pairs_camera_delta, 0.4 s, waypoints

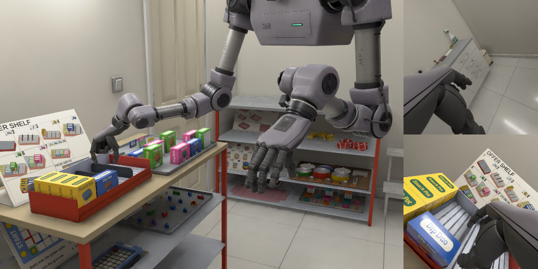R -343 92 1363, 2 97 25, -97 -4 23, 36, tips 15 12 124, 24 81 126, 5 44 74, -11 40 66, -27 38 60. L 150 92 805, 1 97 25, 83 -15 54, 96, tips 15 12 123, 26 -105 124, 5 -106 125, -16 -106 122, -40 -102 103. Base. Camera 558, -1 -97 -25

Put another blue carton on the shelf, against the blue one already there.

R: position x=+0 y=+1 z=+0 rotation rx=+0.0 ry=+0.1 rz=+0.0 grip=+1 thumb thumb_x=+0 thumb_y=-1 thumb_z=+0 index index_x=+0 index_y=+0 index_z=+0 middle middle_x=+0 middle_y=+0 middle_z=+0 ring ring_x=+0 ring_y=+0 ring_z=+0 little little_x=+0 little_y=+0 little_z=+0 | base forward=-27 left=-13 turn_left=-1.6
